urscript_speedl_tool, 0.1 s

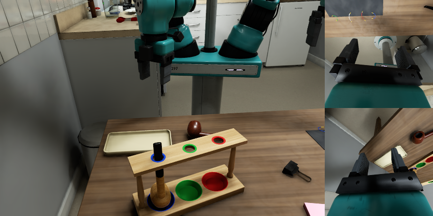R -31 245 624, -3 100 -2, 85 2 -53, 58. L 393 142 546, 0 100 0, -98 0 18, 94. Camera 1181, -2 49 87, 100 4 0

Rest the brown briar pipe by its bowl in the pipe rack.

speedl(in_tool([-0.003, 0.183, 0.046, 0.03, -0.05, 0.63]), a=5) # right
rq_move(98) # right
speedl(in_tool([-0.001, -0.002, 0.000, 0.00, 0.00, 0.00]), a=5) # left
rq_move(0) # left
